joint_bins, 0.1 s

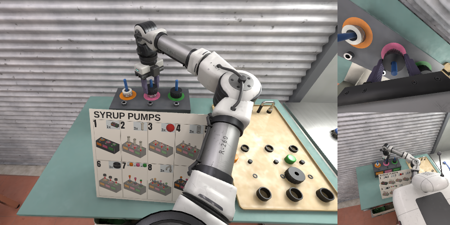R joints 31 104 -85 78 -78 98 2, 821 90 171, 0 0 -100, 71 -70 0, 52. Torso joints 672. Base. Camera 252 2 568, 72 2 -69, 2 -100 0

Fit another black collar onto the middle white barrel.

128 128 128 128 128 128 128 97 128 128 128 128
